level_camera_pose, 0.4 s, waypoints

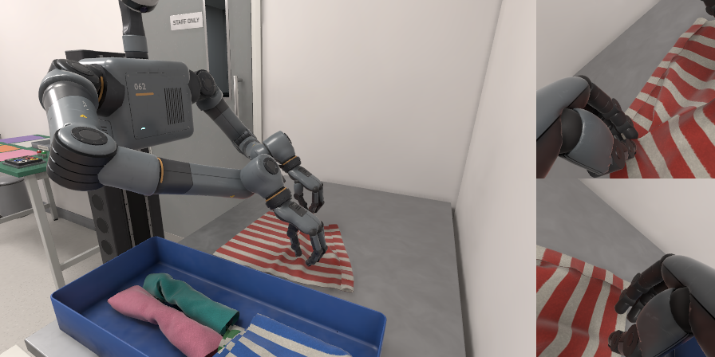R 90 398 611, 3 100 -2, 88 -4 -47, 20, tips 17 29 123, 25 65 125, 6 65 125, -14 66 121. L 120 387 827, 2 100 -1, -88 3 48, 0, tips 16 -44 121, 24 -57 124, 6 -56 123, -13 -53 121. Base. Camera 1260, 0 32 95, 100 0 0
R523600403503600498588496453020t500500500i500500500m500500500r500500500 L530597457502600499412503548000t500500500i500500500m500500500r500500500 B500500500

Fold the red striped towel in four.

R516601407503600498588497453032t500493500i501508500m500507500r499507500 Lt503485493i499511496m500503499r500499500
